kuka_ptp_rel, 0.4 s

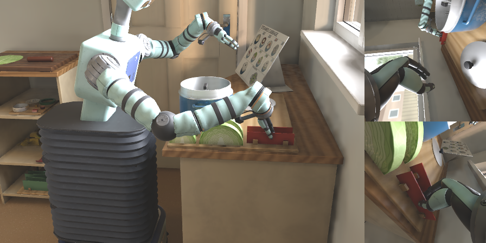R joints 65 44 -17 70 109 -95 -49, 676 -230 45, 37 0 -93, 0 100 0, 0, tips 12 34 104, 17 45 105, 3 45 106. L joints 36 73 11 126 99 -65 -21, 540 260 244, 77 0 -64, -22 94 -25, 20, tips 13 -23 104, 17 -56 106, 3 -56 106. Torso joints 131. Base. Camera 578 -1464 589, -15 92 -37, 99 15 -3

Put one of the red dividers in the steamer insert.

R: PTP_REL {A1 2.90, A2 1.75, A3 -0.49, A4 0.80, A5 2.74, A6 -2.68, A7 3.64}
